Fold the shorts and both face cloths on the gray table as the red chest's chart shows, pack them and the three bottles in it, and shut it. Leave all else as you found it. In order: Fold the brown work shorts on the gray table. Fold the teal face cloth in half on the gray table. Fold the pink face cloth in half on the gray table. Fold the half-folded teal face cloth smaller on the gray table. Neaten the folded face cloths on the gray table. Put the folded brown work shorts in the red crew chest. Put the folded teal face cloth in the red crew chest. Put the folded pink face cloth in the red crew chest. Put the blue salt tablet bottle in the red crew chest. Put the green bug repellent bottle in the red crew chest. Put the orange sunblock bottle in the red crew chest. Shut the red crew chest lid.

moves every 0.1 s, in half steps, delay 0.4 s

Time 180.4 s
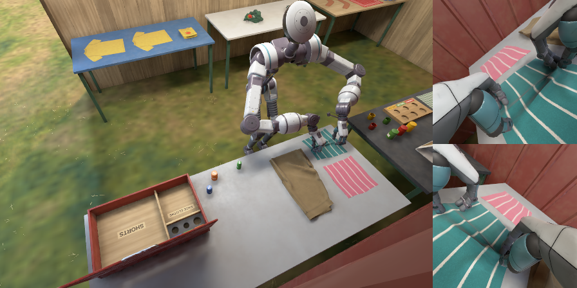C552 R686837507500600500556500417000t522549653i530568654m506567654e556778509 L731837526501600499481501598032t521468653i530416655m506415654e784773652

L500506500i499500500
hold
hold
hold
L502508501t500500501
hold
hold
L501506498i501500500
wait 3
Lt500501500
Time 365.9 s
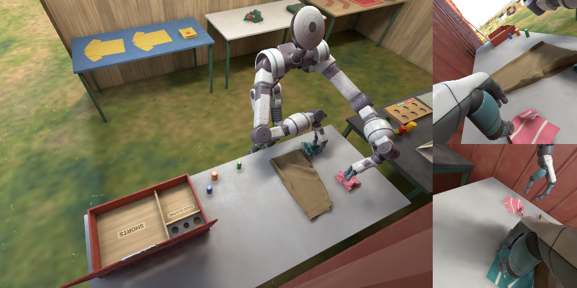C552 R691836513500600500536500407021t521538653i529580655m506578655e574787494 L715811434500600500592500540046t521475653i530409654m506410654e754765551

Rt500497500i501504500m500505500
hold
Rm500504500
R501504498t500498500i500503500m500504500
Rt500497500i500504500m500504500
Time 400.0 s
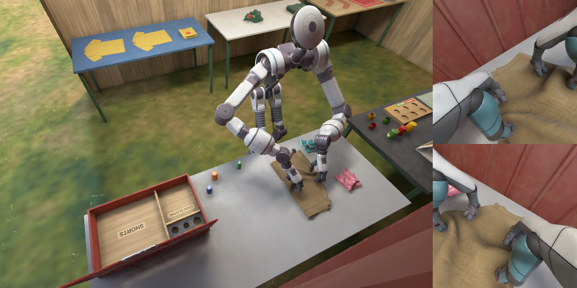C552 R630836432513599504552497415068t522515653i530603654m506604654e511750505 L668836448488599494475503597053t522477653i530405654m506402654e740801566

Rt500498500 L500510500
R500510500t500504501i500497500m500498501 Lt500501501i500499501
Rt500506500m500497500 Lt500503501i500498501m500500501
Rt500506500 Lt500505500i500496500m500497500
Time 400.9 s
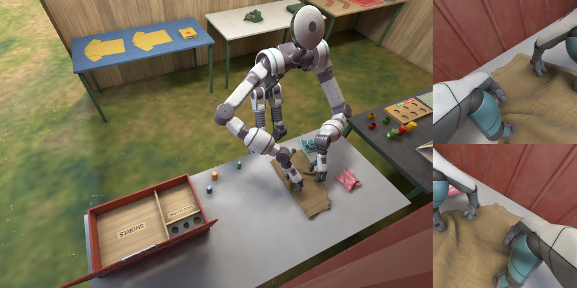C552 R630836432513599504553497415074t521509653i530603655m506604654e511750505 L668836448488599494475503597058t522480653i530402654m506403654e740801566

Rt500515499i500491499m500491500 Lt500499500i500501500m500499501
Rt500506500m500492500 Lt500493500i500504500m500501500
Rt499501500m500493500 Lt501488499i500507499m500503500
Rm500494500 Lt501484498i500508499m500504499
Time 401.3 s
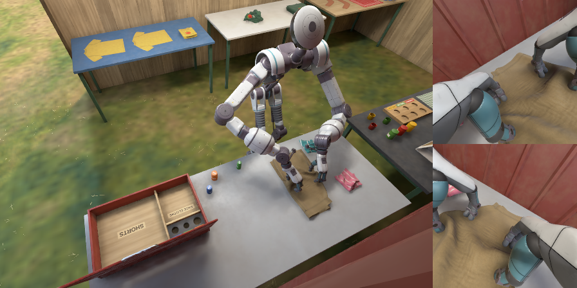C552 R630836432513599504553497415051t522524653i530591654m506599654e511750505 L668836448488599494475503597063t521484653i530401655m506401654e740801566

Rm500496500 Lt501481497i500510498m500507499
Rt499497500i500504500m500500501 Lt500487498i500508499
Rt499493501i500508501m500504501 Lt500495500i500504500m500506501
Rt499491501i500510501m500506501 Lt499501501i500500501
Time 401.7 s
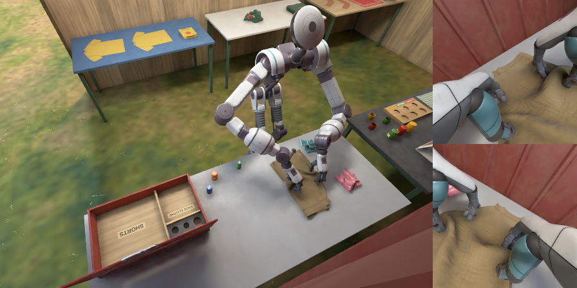C552 R630836432513599504553497415042t522528653i530587654m506593654e511750505 L668836448488599494475503597054t522478653i530406654m506402654e740801566

Rt499491501m500506501 Lt499503501i500498501
Rt500492500m500506500 L500510500t499503501i500499501m500504500
Rt500493500m500505500 L500512500t499503501
Rm500505500 Lt499503501
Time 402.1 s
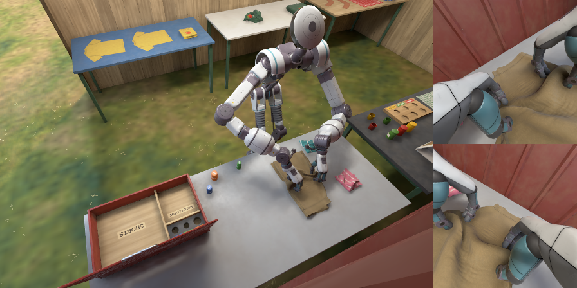C552 R630836432513599504553497415049t522524653i530594654m506593654e511750505 L668836448488599494475503597035t523466652i530413653m506407654e740801566

Rt500501500i500498500m500499501 L500510500502500501500i500499500
Rt500506500i500497500 Lt499505500i500498500m500501500
Rt501513499i500493499m500496500 Lt499507501i500496501m500499501
Rt501520497i500489498m500494499 Lt499508501i500495501
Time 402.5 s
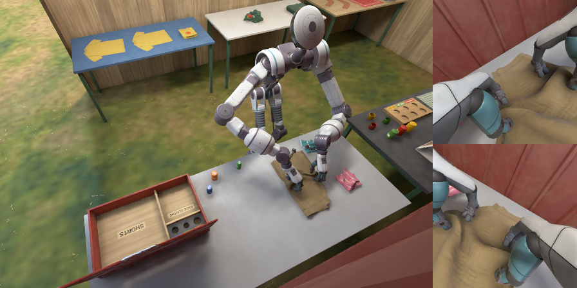C552 R630836432513599504552497415059t521518653i530597655m506598654e511750505 L668836448488599494475503597037t522468652i529413654m506408654e740801566

Rm500494499 Lt499507501i500496500m500499501
R498508499t500508499i500495500 Lt500506501m500499501
Rt499500501i500500501 Lt500506501m500498501
R498508499t499496502m500497501 L500510500t500506500
R498510499
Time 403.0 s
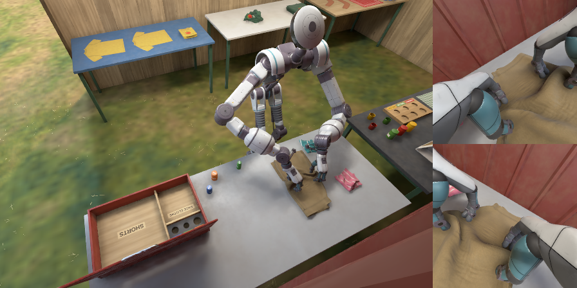C552 R630836432513599504553497415039t522532652i530588653m506594653e511751505 L668836448488599494475503597045t521473653i530408655m506408654e740801566

Rt499496501m500497501 L500510500
Lt500498500i500502500m500501501
Rt500495501i500502501m500499501 Lt500494500i500503500m500501500
Rt500492501i500505501m499500500 Lt501486498i500508499m500504499
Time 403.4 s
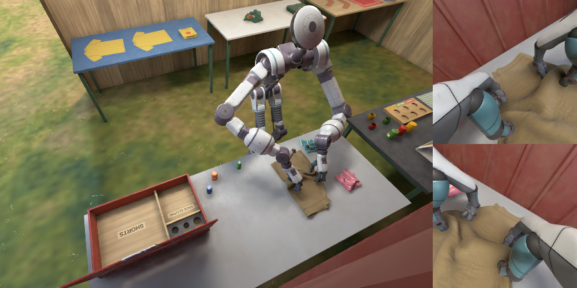C552 R630836432513599504553497415034t522535652i530586654m506592653e511751505 L668836448488599494475503597049t521477654i530407654m506408654e740801566

Rt499491501i500505500m500501500 Lt501479496i500512498m500507499
Rt499491501i500504500 Lt501484497
R497510501t499492501 Lt500493499i500504500
Rt500498500i500498500m500498500 Lt499500501m500504500
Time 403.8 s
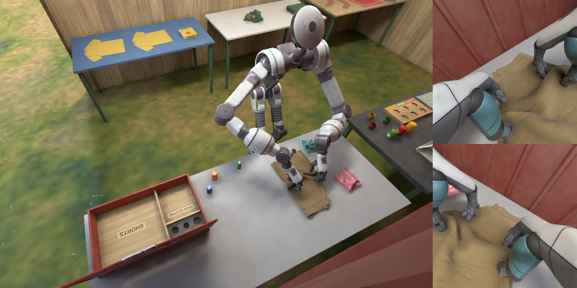C552 R630836431513599504553496415038t522531653i530588655m506591654e511751505 L668836448488599494475503597044t522474653i530410654m506409654e740801566

Rt500503500i500498500m499500500 L500510500t499503501i500498501
Rt500508499i500496499m500498500 Lt499503501
Rt501513498i500494499m500497500 Lt499503501
Rt501518496i500490498m500494499
Rt502521494i500487497m500492498 Lt499503501i500498501m500503501
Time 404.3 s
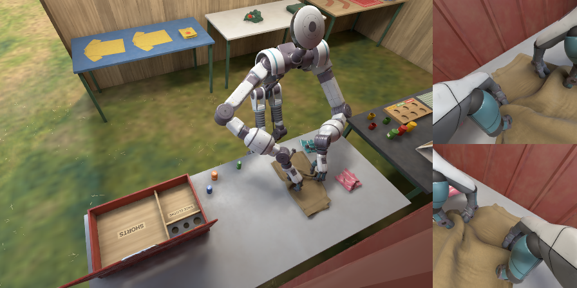C552 R630836432513599504553497415045t521526653i530591655m506592654e511750505 L668836448488599494475503597026t523462651i529419653m506412654e740801566

Rt502522493i500485496m500489498 Lm500499501
Rt501515496i500490498 Lt500496500i500502500m500501500
Rt500507499 Lt500490498i500507498m500503499
R498508499t500503500i500497500m500496500 Lt500489497i500507498
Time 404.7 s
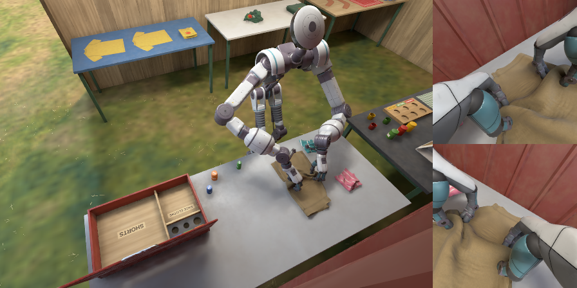C552 R630836432513599504553497415025t522540651i530582653m506589653e511751505 L668836448488599494475503597029t522465652i529418654m506413654e740801566

R498510499t499499501i500499500m500498501 Lt500493498
Rt499496502i500501501 Lt500498499i500501500
Rt499494502i500502501m500500501 Lt499500501m500501501
Rt499493502i500502501 Lt499501501i500500501
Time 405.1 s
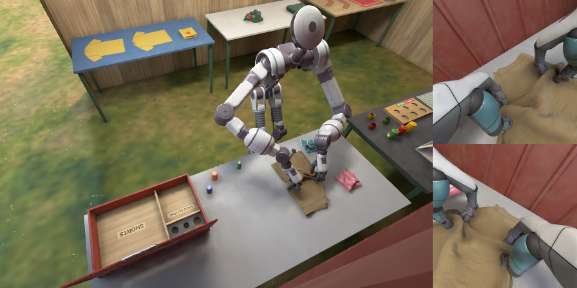C552 R630836432513599504553497415007t523551649i530575652m506581652e511751505 L667836448488599494475503597024t522461652i530420653m506413653e739801566

Rt499494502i500502501 L502512501t500497500i500502500m500502500
Rt499493502i500502501m499500501 Lt500490497i500507498m500505499
Rt499491502i500503501m499501502 Lt500492498i500506499
Rt499490502 Lt500495499i500504499m500504500
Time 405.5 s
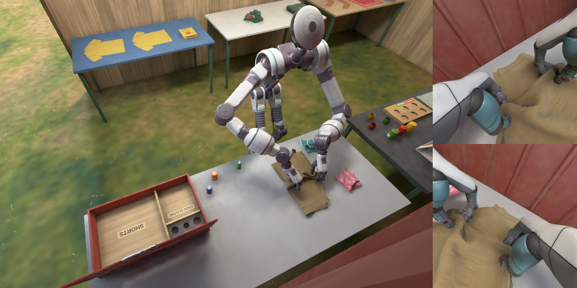C552 R630836432513599504553496415012t523546650i530577653m506580653e512751505 L667836448488599494475503597021t523459652i530421654m506414654e739801566

R497512501t499491502 L503510499t499499500i500501500
Rt499492502 Lt499501501m500501501
Rt499492501 Lt499502501i500499501
Rt499492501 Lt499503501
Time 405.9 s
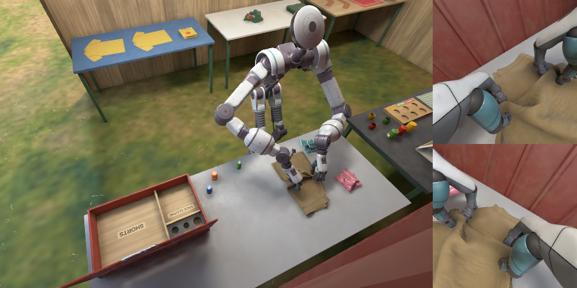C552 R630836432513599504553496415020t522540652i530580654m506580653e512751505 L667836448488599493475503597014t523455651i530424653m506417653e740802566

Rt499494501m500502501
Rt499502501i500497500m500498501 Lt499496499i500503499m499503500
R497512501t500503501m500496501 Lt500487496i500508497m500505499
Rt500504500i500496500 Lt501481494i500512496m500508498
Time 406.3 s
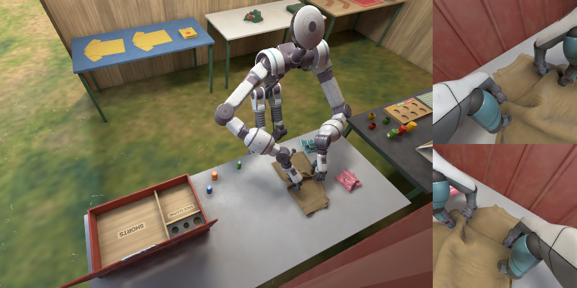C552 R630836432513599504553497415025t522536653i530580654m506581654e512751505 L667836448488599494475503597017t523457652i530423654m506417654e740801566

R498512499t500505500i500496500m500495500 Lt501483494
Rt499506500i500496500m500495500 Li500510497
R497510498i500496500m499500500 Lt501486495m500504499
R496510500t499506500i500496500m500501500 Li499511497
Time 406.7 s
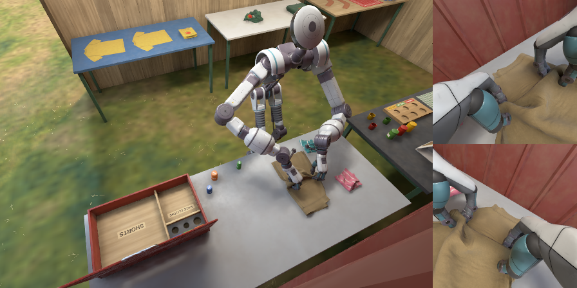C552 R630836432513599504553497415020t522538654i530577654m506578655e512751505 L667836448488599494475503597009t523452651i530427653m506420653e740801566

Rt499506499i500496500 Lm500504500
Rt499507499i500495500 Lt501486495
Rt499507499i500495500 Li500512496m500504499
Rt499501499i500494499 Lt501485495m500505499
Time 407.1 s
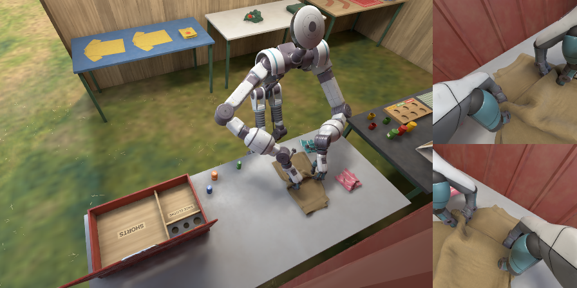C552 R630836432513599504553497415013t522542654i530573654m506576654e512751505 L668836448488599494475503597006t523451651i530427653m506423652e740801566

Ri500493499
R499512497t500508498i500494498m500498500 Lt501484494
Rt501518495i499489496m500496499 L500512500i499512496
Rt502526491i499485493m500493497
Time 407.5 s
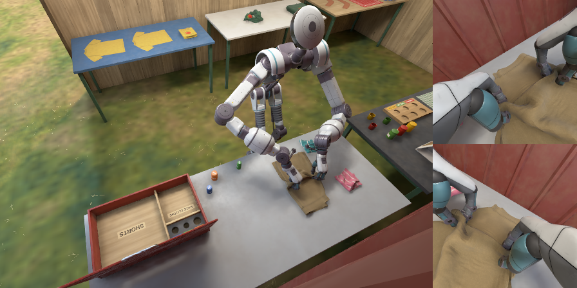C552 R630836432513599504553497415009t522545654i530571655m506577654e511750505 L668836448488599494475503597005t523451651i530427653m506424653e740801566

Rt502526490i499484493 L500510500
R497510498 Li500513496
hold
Lm500505498
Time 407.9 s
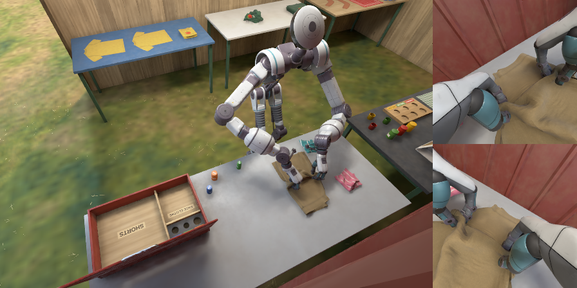C552 R630836432513599504552497415006t522545654i530569655m506575654e511751505 L667836448488599494475503597005t523451651i530427653m506424653e740801566

Lt501483494
hold
R499504497 L503506499
R499496497 L503498499i499513495
R499486497 L501488498
R498476495 L502478497
R500468496 L502468497
R500466496t502524491 L503466495m500505499
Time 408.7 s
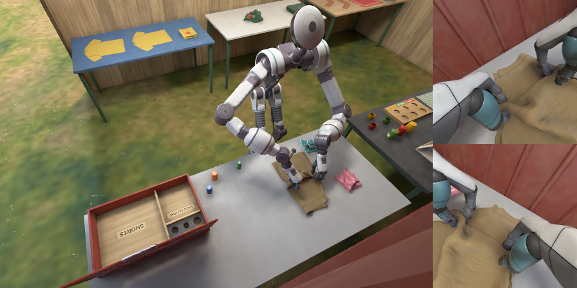C552 R630836432513599505552497415004t522547653i529569655m506573653e511750505 L668836448488599494475503597004t523451651i530428654m506425653e740801566

R503466495 L501466494
R503466490 L502466492t501483493i500514495
R503468490 L503466490e505480487
R502470492 L505468491t502482493e505480487
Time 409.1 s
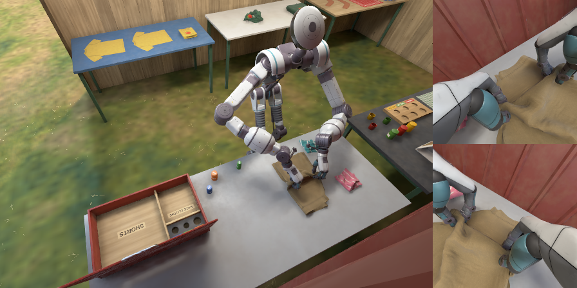C552 R630831431513599505552497415004t522547653i529569655m506573653e511749505 L668832447488599494475503597004t522451651i529428654m506426653e740800565

R504474493 L504474493e504484489
R504478493 L503478495
R501484494 L501484494
hold
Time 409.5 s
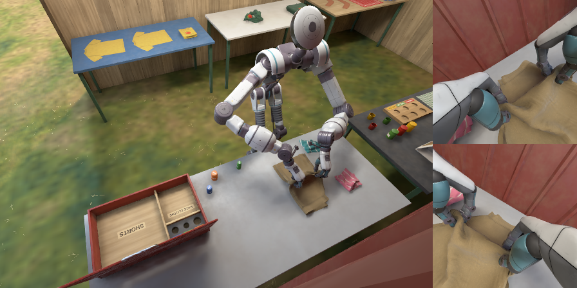C552 R630824430513599504552497415004t522547653i529569655m506573653e511747505 L668825446488599494475503597004t522451651i529428654m506426653e740797562

hold
hold
hold
hold
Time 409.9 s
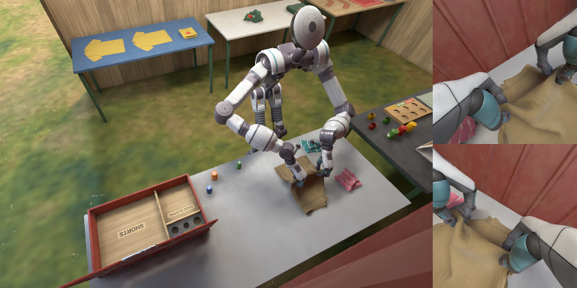C552 R631819428513599505552497415004t522547653i529569655m506573653e511745504 L669819444488599494475503597003t522451652i529428654m506426653e741794560

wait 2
R502490497 L502490497
R504480493 L504480493
R505472487 L505472487
R506472485 L506472485
R508468482e511486488 L508468482
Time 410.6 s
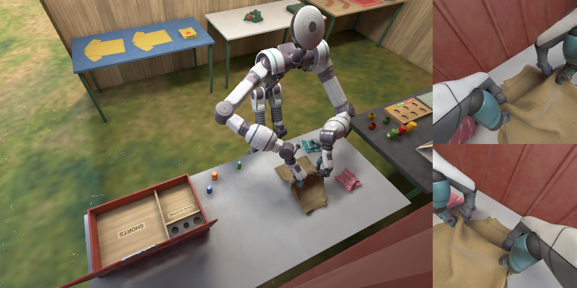C552 R631820428513599505552497415004t522547653i529569655m506573653e511745504 L669820444488599494475502597003t523451652i529428654m506426653e741794560

R508466477 L510464478
R509464475 L511464476
R510462474 L510464474
R511462472 L511462472
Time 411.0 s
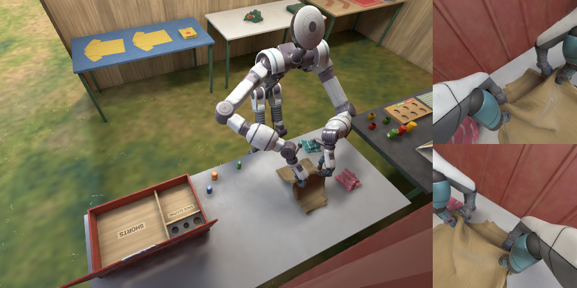C552 R632814426513599505553497415004t522547653i529569655m506573653e512744503 L670814442488599494475502597003t523451652i529428654m506426653e740792558

R510460469 L512460470e499468477
R513462468 L513460468
R512460466 L514460467
R514460467 L514460467
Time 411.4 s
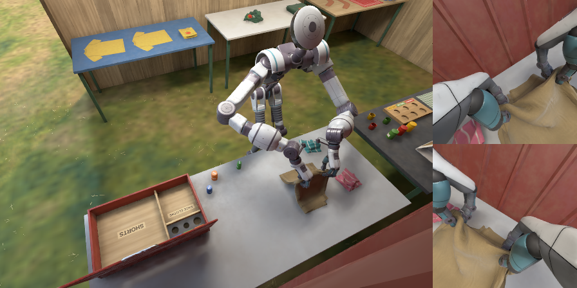C552 R634807420513599505553497415004t522547653i529569655m506573653e514742501 L672807436488599495475502597003t523451652i529428654m506426653e740788554

R513458464 L515460465
R514462467e527484481 L515460465
R512462466 L514460467
R514462467 L514460467
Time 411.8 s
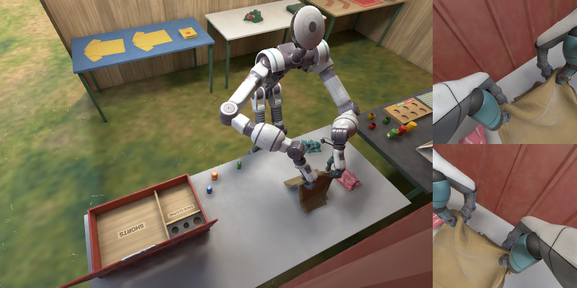C552 R637797413513599505553497415004t522547653i529569655m506573653e520740497 L675798429488599495475502597003t523451652i529428654m506426653e739780548

R512464466 L514464467
R513464468 L513464468
R513466468 L512464470
R510466469497502501500 L511468472
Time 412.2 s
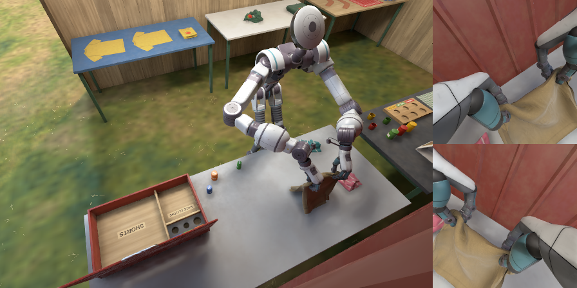C552 R640791407513599505553497415004t522547653i529569655m506573653e524738494 L678791423488599495475502597003t523451652i529428654m506426653e737775545

R511466472 L511468472
R509470475 L509470475e495470484
R508474477500500500500 L510472478
R508478482e520486488 L509476480
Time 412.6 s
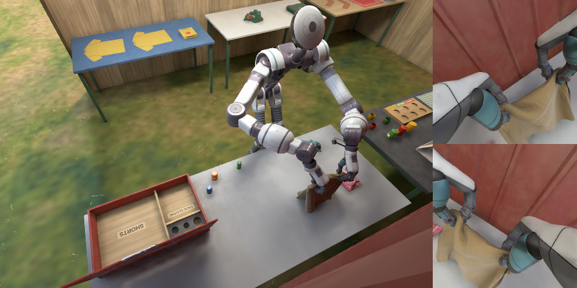C552 R643783399513599504552497415004t522547653i529569655m506573653e530736490 L680783415488599495475502597003t523451652i529428654m506426653e734768539

R505478482 L507480483
R503486490 L505486491
hold
hold
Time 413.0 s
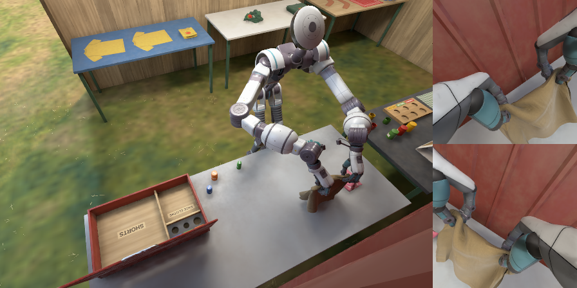C552 R644777395513599504552497415004t522547653i529569655m506573653e535734488 L682778411488599495475502597003t523451652i529428654m506426653e733763536

hold
hold
hold
hold
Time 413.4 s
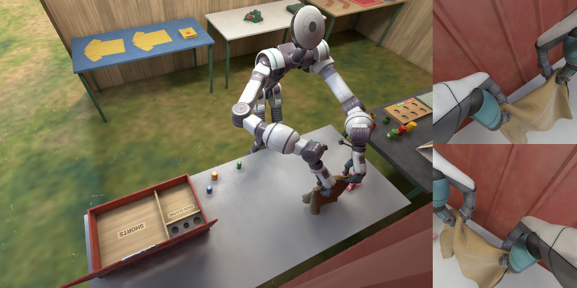C552 R645776393513599504552497415004t522547653i529569655m506573653e536733487 L683776409488599495475502597003t523451652i529428654m506426653e732761536

hold
hold
hold
hold
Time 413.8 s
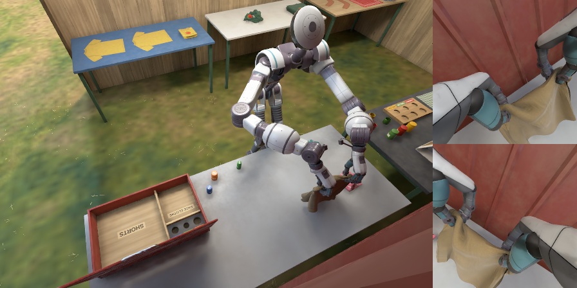C552 R645776393513599504552497415004t522547653i529569655m506573653e536733487 L683776409488599494475502597003t523451652i529428654m506426653e732761536

hold
hold
hold
hold
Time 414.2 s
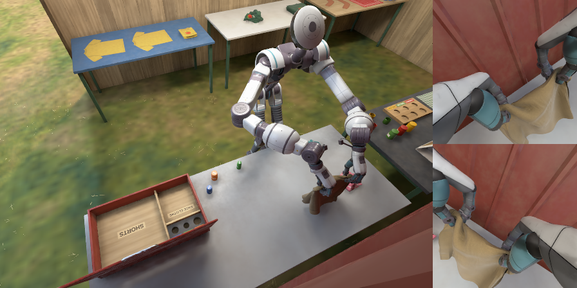C552 R645776393513599504552497415004t522547653i529569655m506573653e536733487 L683776409488599494475502597003t523451652i529428654m506426653e732761536

hold
hold
R501486503 L501488503
R502474505 L502476505
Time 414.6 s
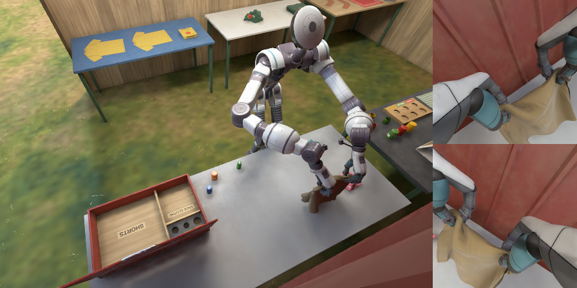C552 R645776393513599504552497415004t522547653i529569655m506573653e536733487 L683776409488599494475502597003t523451652i529428654m506426653e732761536

R503464511 L503464511
R506464517 L506462517
R509464525 L509462525
R512464532 L512464532
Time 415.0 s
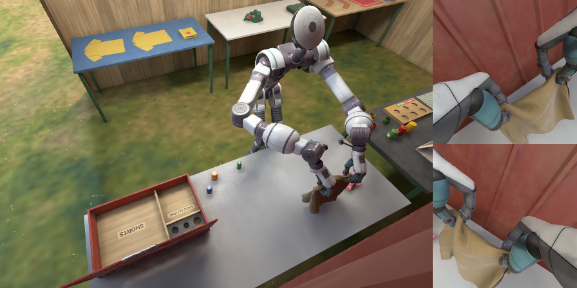C552 R645774394513599504552497415004t522547653i529569655m506573653e536732487 L683774410488599494475502597003t523451652i529428654m506426653e733760536

R514466540 L514464540
R516466546e488480505 L516466546
R516466553 L517468551
R519468556 L517472555
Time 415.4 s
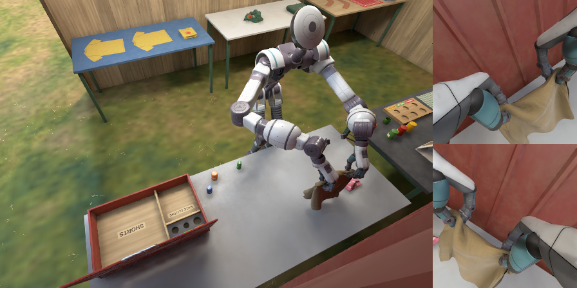C552 R646767397513599504552497415004t522547653i529569655m506573653e535730487 L684768414488599494475503597003t523451652i529428654m506426653e735759536

R520474562 L518474561e543502526
R522476563 L522476563e543502529
R523478566 L524478567e544504532
R523478568 L523478568
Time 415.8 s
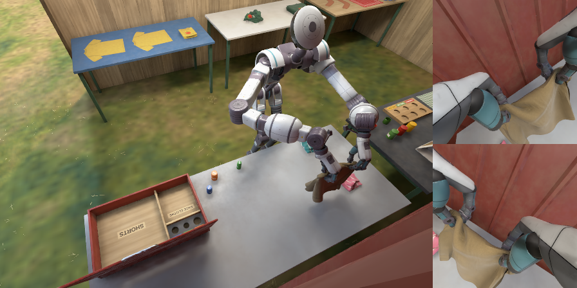C552 R650760409513599504552496415004t522547653i529569655m506573653e532727489 L688760425488599494475503597003t523451652i529428654m506426653e743760541

R523482570 L523482570
R523482570 L523482570
R523484570e496488503 L523486570
R524486571e500486500 L523488570
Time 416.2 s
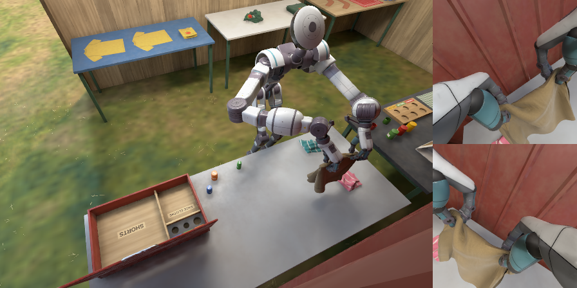C552 R655756422513599504552497415004t522547653i529569655m506573653e530725490 L692756438488599493475503597003t523451652i529428654m506426653e752761548

R524488571e503488499 L524488571
R524494571e506494497 L524490571
R523490568e506492497 L523490570
R522494567 L521496569
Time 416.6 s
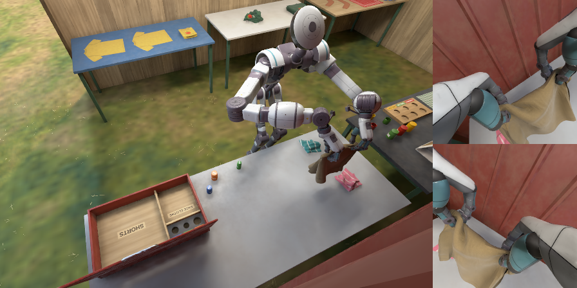C552 R659753435513599504552496415004t522547653i529569655m506573653e529724490 L696753450488599493475503597003t523451652i529428654m506426653e758763553

R521492565 L521494565
R522492563 L520492562
R521494560 L521496560e532500541
R518496558 L520496557e540484543
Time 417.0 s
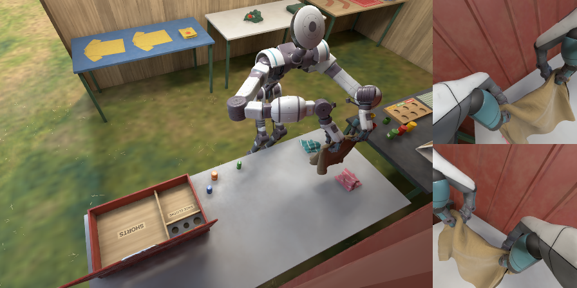C552 R664751451513599504552497415004t522547653i529569655m506573653e530722489 L702752467488599494475503597003t523451652i529428654m506426653e767765564

R518496554 L518496554e547472547
R517498551 L515496550e540478543
R514498545 L516498546e527490538
R511498541 L514498540e519500531
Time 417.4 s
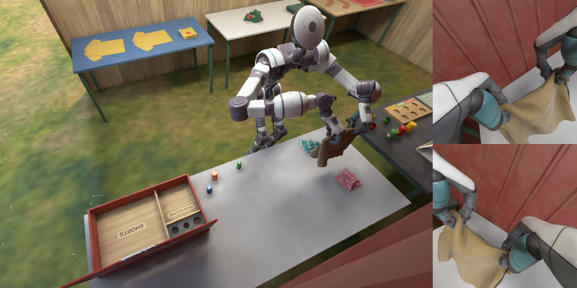C552 R668750463513599504552497415004t522547653i529569655m506573653e533721488 L706751479488599494475503597003t523451652i529428654m506426653e774765572

R511498534 L511500534e517500528
R511500529 L508500527e513502521
R506498517 L506498517
hold
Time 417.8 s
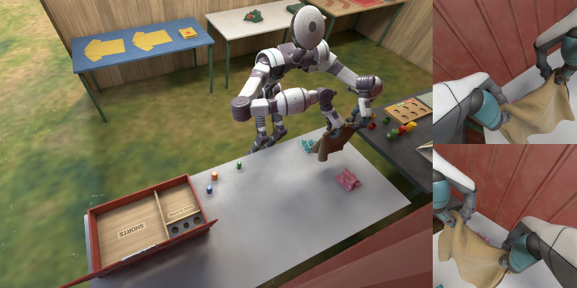C552 R671750473513599504552497415004t522547653i529569655m506573653e536720487 L709750489488599494475503597003t523451652i529428654m506426653e780763581

hold
hold
hold
hold
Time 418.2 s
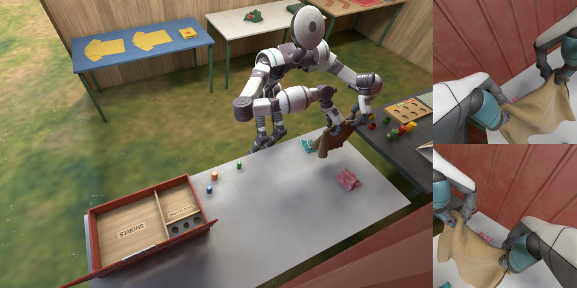C552 R673750477512599504552497415004t522547653i529569655m506573653e538720486 L710750493488599494475503597003t523451652i529428654m506426653e782763584

hold
hold
hold
hold
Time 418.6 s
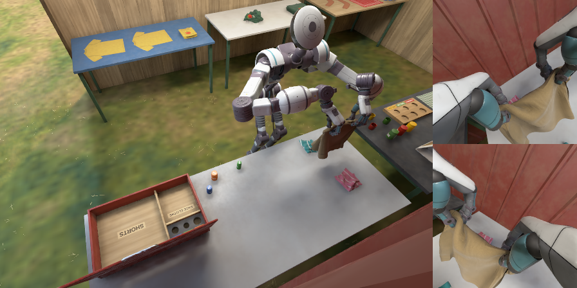C552 R672750477512599504552497415004t522547653i529569655m506573653e538720486 L710750492488599494475502597003t523451652i529428654m506426653e782763584

hold
hold
hold
hold
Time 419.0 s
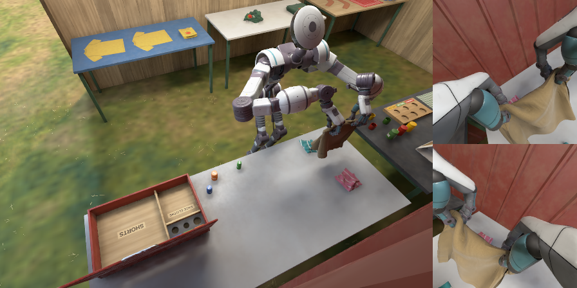C552 R672750477512599504552497415004t522547653i529569655m506573653e538720486 L710750492488599494475502597003t523451652i529428654m506426653e782763584

hold
hold
hold
hold
